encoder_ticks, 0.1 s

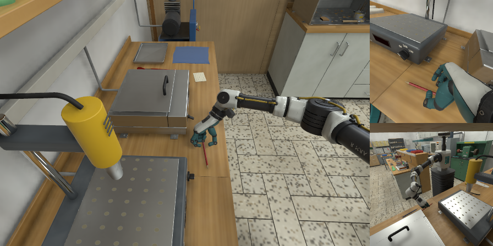R joints 2 72 69 114 -64 -31, 390 -563 38, -7 43 -90, 99 14 -1, 17, tips 17 23 107, 17 67 108, 6 43 75, -10 40 67, -22 39 60. Torso joints 358. Camera 432 -49 718, 5 -69 -72, -100 -5 -2
2075,2873,2834,3339,1315,1700,17,17,23,107,17,67,108,6,43,75,-10,40,67,-22,39,60,358

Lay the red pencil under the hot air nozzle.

2057,2869,2837,3345,1343,1691,16,16,23,107,17,67,108,6,43,75,-10,40,67,-21,39,60,358
